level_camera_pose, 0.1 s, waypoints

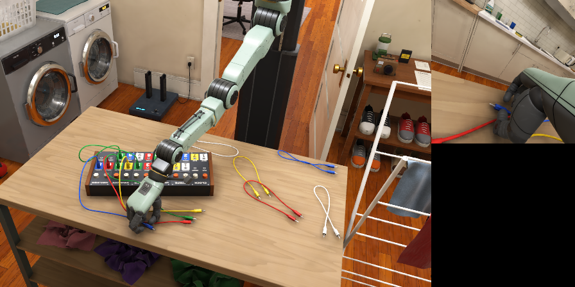R -168 992 833, -1 99 -16, -63 -13 -76, 10, tips 22 37 127, 23 79 130, 8 53 89, -14 49 80. Base. Camera 993, 4 60 80, 100 -6 0
R458748458499599484437487424010t500500500i500500500m500500500r500500500 B500500500

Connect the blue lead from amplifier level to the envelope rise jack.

R458749458499599484438487423014t500496502m500500501
